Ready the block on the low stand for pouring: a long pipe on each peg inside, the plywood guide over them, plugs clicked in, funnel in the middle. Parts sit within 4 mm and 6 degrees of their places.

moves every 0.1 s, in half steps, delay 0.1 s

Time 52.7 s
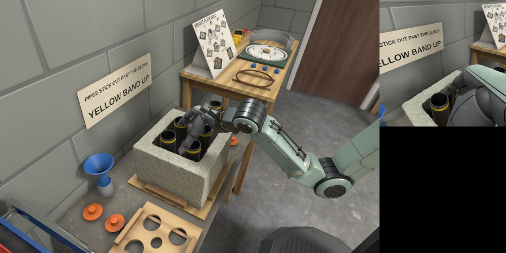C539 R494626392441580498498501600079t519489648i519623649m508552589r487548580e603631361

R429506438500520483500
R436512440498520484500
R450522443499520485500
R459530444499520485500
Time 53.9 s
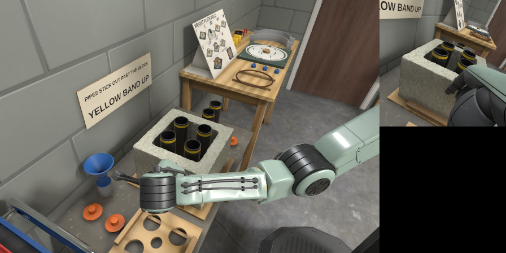C539 R485654360477596518543493590080t519489648i519623649m508552589r487548580e572602340

R537548485498506494500
R525530491
hold
R502502499
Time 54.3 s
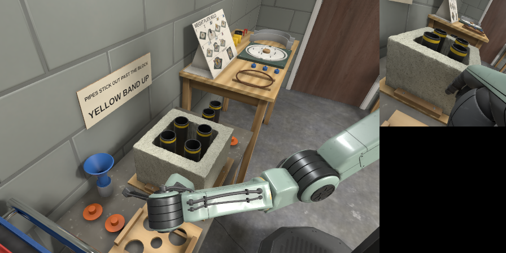C539 R490662357480596518546493589080t519489648i519623649m508552589r487548580e575606340

hold
hold
R500504500
R500514500e498514501
R500530500e500532500
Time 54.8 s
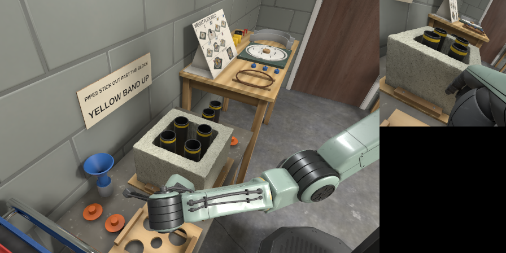C539 R490663357480596518546493589080t519489648i519623649m508552589r487548580e574607340

R500546500e500540500
R500550500e498538501
R500544500e500538500
R500536500e500540500
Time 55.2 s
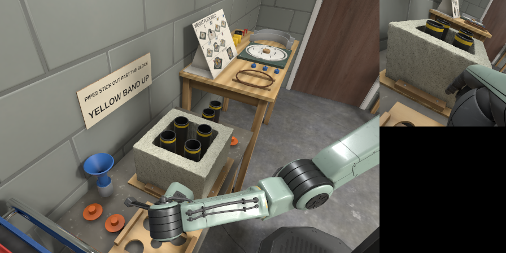C539 R490673357480596518546493589080t519489648i519623649m508552589r487548580e574615340

R500538500e500540500
R500538500e500540500
R500538500e500540500
R500530500e500540500
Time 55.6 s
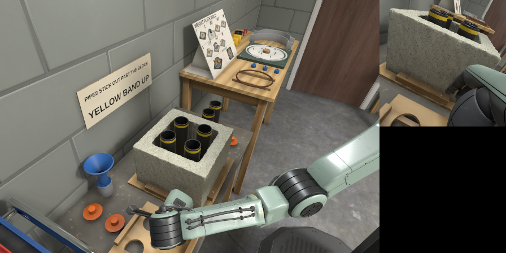C539 R490682357480596518546493589080t519489648i519623649m508552589r487548580e574624340

R501518502e500532500
hold
hold
hold
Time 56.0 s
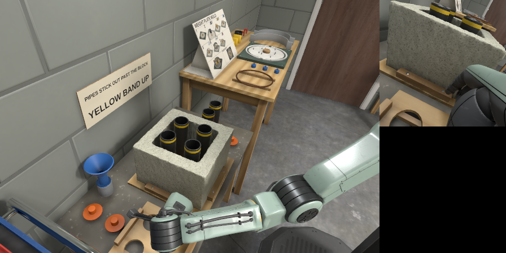C539 R490684357480596518546493589080t519489648i519623649m508552589r487548580e575628340

hold
R500502500
R499518498
R499536498
R500542500
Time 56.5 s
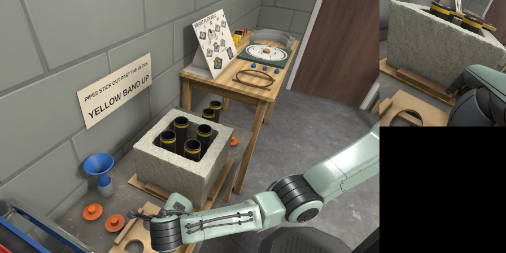C539 R490687357480596518546493589080t519489648i519623649m508552589r487548580e574627340

R500542500
R500536500
R500528500500500500500
R500516500
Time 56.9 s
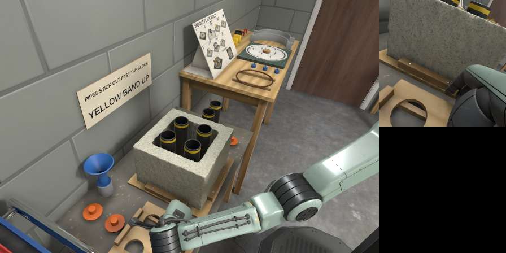C539 R490696357480596518546492589080t519489648i519623649m508552589r487548580e572625339

hold
hold
Rt500505501i500496501
Rt500508501i500493501
Rt500511501i500490501
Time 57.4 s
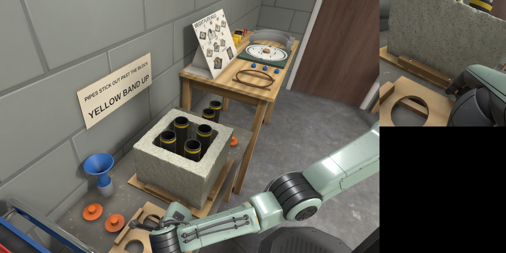C539 R490697357480596518546493589076t519491648i519621650m508552589r487548580e572625339

Rt500511500i500490500
Rt500510500i500490500
Rt500505501i500496501m500500499r500500499
Rt501517502i501483502m500500497r500500497
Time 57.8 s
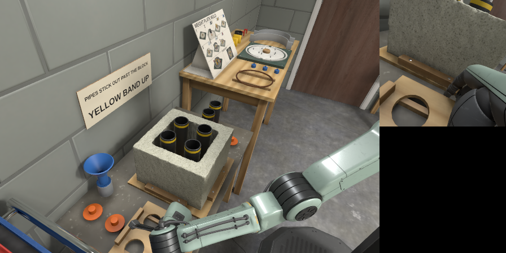C539 R490697357480596518546493589063t519500649i519612650m508552589r487548580e572625339

Rt501530501i502470501m500500496r500500496
Rt502532500i503467500m500500496
Rt502534499i503466499m500500496r500500497
Rm500500496r500500497
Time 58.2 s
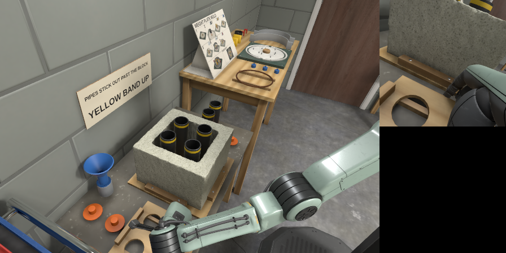C539 R490697357480596518546493589061t520501649i520610651m508552585r487548576e572625339

Ri502467499m500500496r500500497
Rm500500496r500501497
Rm500500496r500501497
R500494500
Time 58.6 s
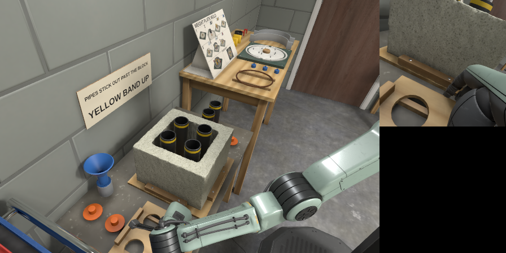C539 R490697357480596518546493589061t520501649i520610651m508552579r487549571e572625339

R500484500m500501497r500501497e500484500
R500472500e497468499
R500462500e499460498
R502454499m500501499r500502498e503464501
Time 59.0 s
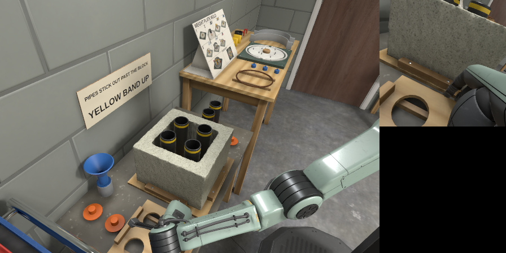C539 R490691357480596519546492589062t519501649i520610651m508553576r487550569e572619339

R500446500e504466501
R500448500e504464501
R500452500e503462501
R500458500e500460500
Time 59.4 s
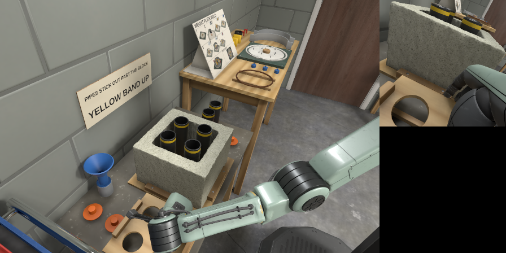C539 R490682357480596519546492589062t519501649i520610651m508554576r487552567e573611339

R500460500e500460500
R500458500e500460500
R500456500e503460501
R500456500e503460501
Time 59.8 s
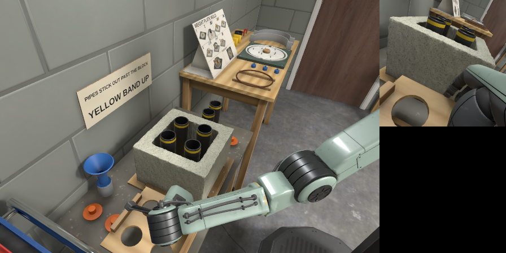C539 R490672357480596519546492589062t519501649i520610651m508554576r487552567e572602339

R500460500e500460500
R500460500e500462500
R500460500e500462500
R500460500e503462501
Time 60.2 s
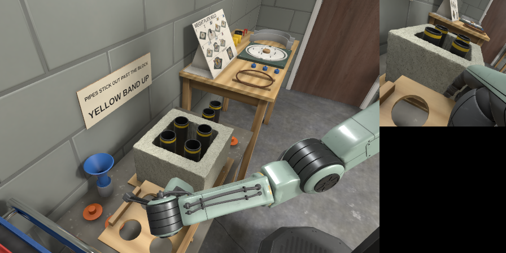C539 R490663357480596519546492589062t519501649i520610651m508554576r487552567e572593339

R500458500e503462501
R502458499e503462501
R502456499e503460501
R500456500e500458500
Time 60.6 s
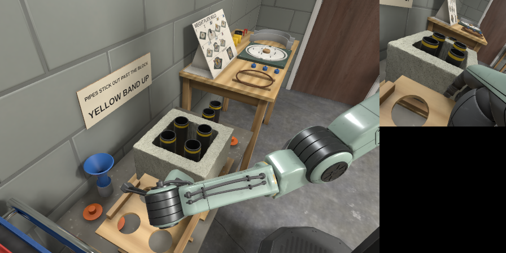C539 R490653357480596519546492589062t519501649i520610651m508554576r487552567e573584339

R500456500e500458500
R500462500e498456501
R500470500e497456499
R500480500e498470501
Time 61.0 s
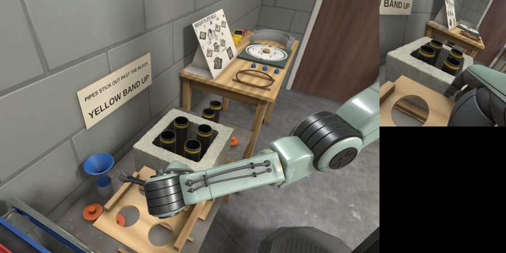C539 R490646357480596519546492589062t519501649i520610651m508554576r487552567e572574339

R500490500
hold
hold
hold
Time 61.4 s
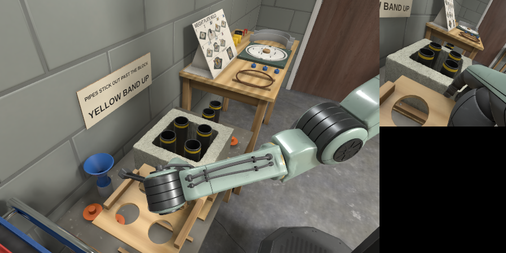C539 R490644357480596519546492589062t519501649i520610651m508554576r487552567e572572339

hold
R500488519498500501500
R501478540
R504470564498500501500
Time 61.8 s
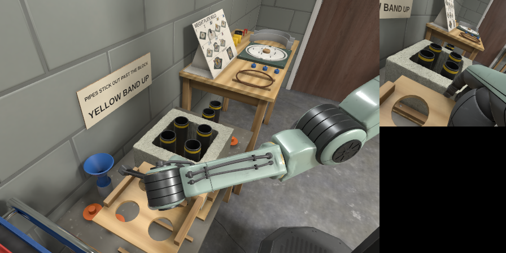C539 R490642361481596518546492589062t519501649i520610651m508554576r487552567e574575342

R503462582
R507460591
R510462594
R515464597
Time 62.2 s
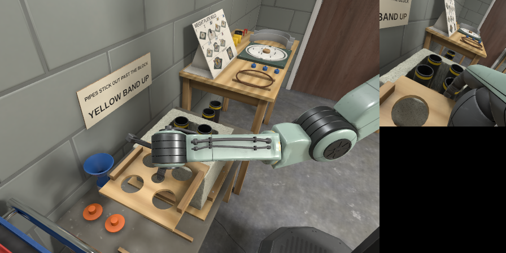C539 R492634381480597517545493589062t519501649i520610651m508554576r487552567e578582351

R517466596
R521472596
R526474597
R530478596
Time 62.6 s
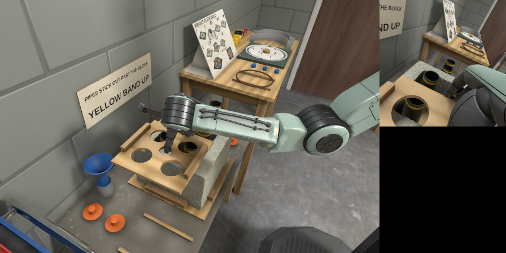C539 R497627405480596517545493589062t519501649i520610651m508554576r487552567e583587361

R533482594
R538488595
R541490592
R542498589
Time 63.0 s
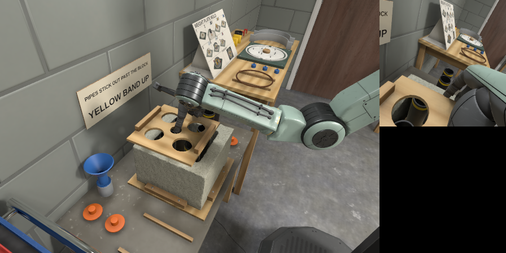C539 R504625423480596517545493589062t519501649i520610651m508554576r487552567e589591370

R542510583
R533532565
R524550543
R514552521
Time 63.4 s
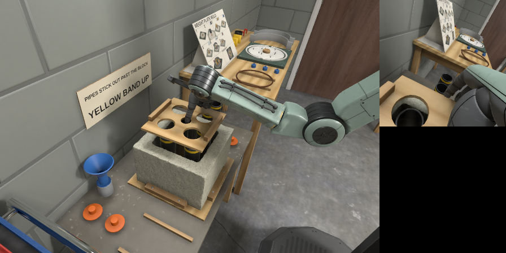C539 R512632438480597517545493589062t519501649i520610651m508554576r487552567e595594376

R504542505
R502524499
hold
hold
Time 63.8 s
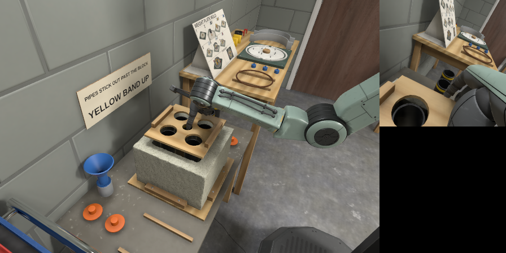C539 R512638438480596518545493589062t519501649i520610651m508554576r487552567e596595376

R500498500
R500502500
R499506498
R501510496
R501510497t504534499
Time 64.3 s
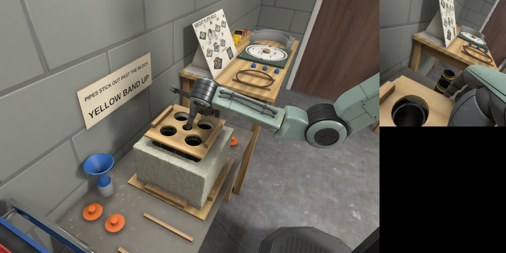C539 R512639438480596518545493589062t519501649i520610651m508554576r487552567e596595375

R499508498
R500508500499502503500
R500510500
R500510500
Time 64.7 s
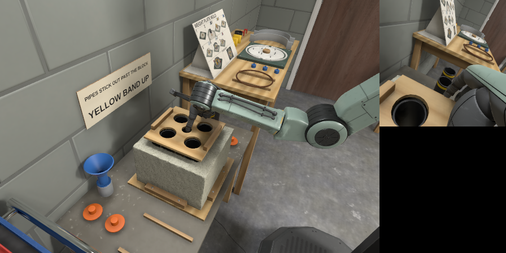C539 R512642438480596518546493588062t521501650i520610651m508554576r487552567e596595375

R500508500
R500508500
R500510500t502534499
R500510500
